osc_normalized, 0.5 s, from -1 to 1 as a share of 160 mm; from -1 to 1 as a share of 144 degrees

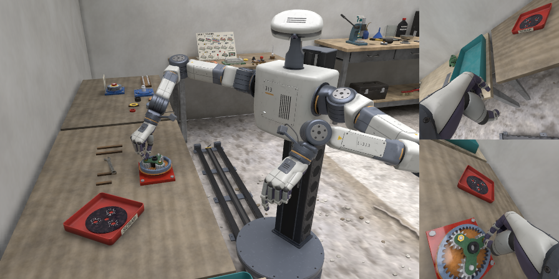R 545 -332 83, 1 0 -100, 99 13 1, 0, tips 15 40 123, 17 52 124, 7 44 67, -10 40 59, -21 40 53. L 493 277 163, 0 0 -100, -99 17 0, 32, tips 15 -14 124, 15 -79 126, 6 -43 74, -9 -40 66, -21 -39 60. Base. Camera 1109 682 705, -60 -67 -44, -74 67 -1

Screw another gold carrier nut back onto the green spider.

[0.000, -0.008, -0.003, -0.001, 0.000, -0.385, 1.00, 0.000, 0.000, 0.000, 0.000, 0.000, 0.000, 0.000, 0.004, -0.011, -0.003, 0.005, -0.006, -0.003, 0.004, -0.007, 0.000, 0.000, 0.000, 0.000, 0.000, 0.000, 0.33, 0.000, 0.000, 0.000, 0.000, 0.000, 0.000, 0.000, 0.000, 0.000, 0.000, 0.000, 0.000, 0.000, 0.000, 0.000, 0.000, 0.000, 0.000]
